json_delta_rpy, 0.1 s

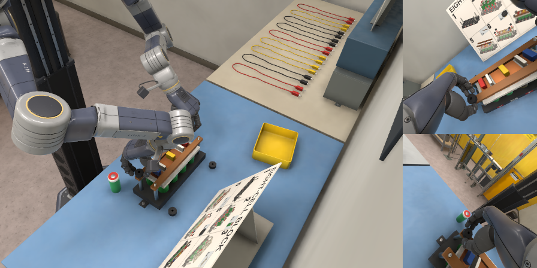R 401 -123 113, -1 -1 -100, -95 -30 1, 25, tips 15 26 124, 24 65 125, 6 67 126, -10 43 56, -22 42 51. L 404 98 112, 0 0 -100, -100 -5 0, 24, tips 15 -27 124, 24 -66 126, 6 -65 125, -10 -43 56, -22 -42 51. Base. Camera 829 -519 889, -34 59 -73, 83 55 5

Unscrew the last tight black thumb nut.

{"right": {"position": {"x": 0.5, "y": -0.1, "z": 0.3}, "rotation": {"roll": 0.0, "pitch": 0.0, "yaw": -11.2}, "grip": 0.32, "thumb": {"thumb_x": 0.0, "thumb_y": 1.1, "thumb_z": 0.0}, "ring": {"ring_x": 0.0, "ring_y": -1.0, "ring_z": 1.0}, "little": {"little_x": -1.0, "little_y": 1.0, "little_z": 1.0}}, "left": {"position": {"x": -0.3, "y": 0.4, "z": 0.5}, "rotation": {"roll": 0.0, "pitch": 0.0, "yaw": -11.7}, "grip": 0.32, "ring": {"ring_x": 0.0, "ring_y": 1.0, "ring_z": 0.0}, "little": {"little_x": 0.0, "little_y": 1.0, "little_z": 1.0}}}
